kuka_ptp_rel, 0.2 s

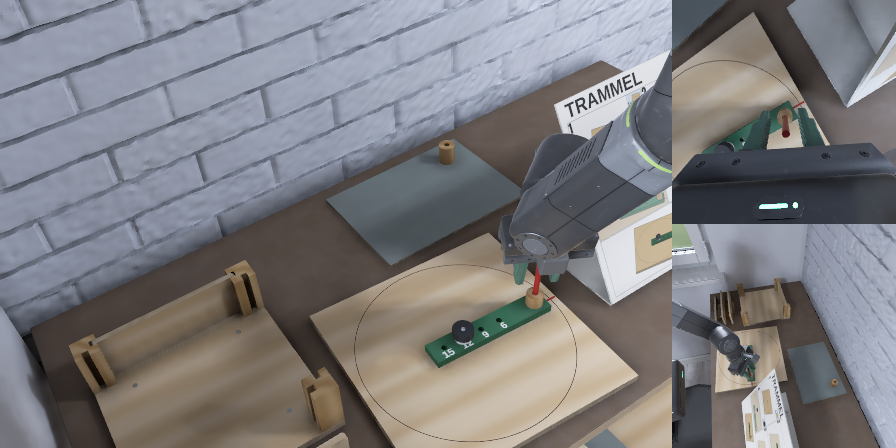R joints -4 33 115 -24 22 61, 478 -68 79, 21 -14 -97, -57 -82 0, 36. Torso joints 446. Base. Camera 50 483 814, 64 -37 -67, -58 -80 -11

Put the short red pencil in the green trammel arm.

PTP_REL {A1 -0.37, A2 -4.16, A3 -1.87, A4 4.60, A5 5.69, A6 -4.75}
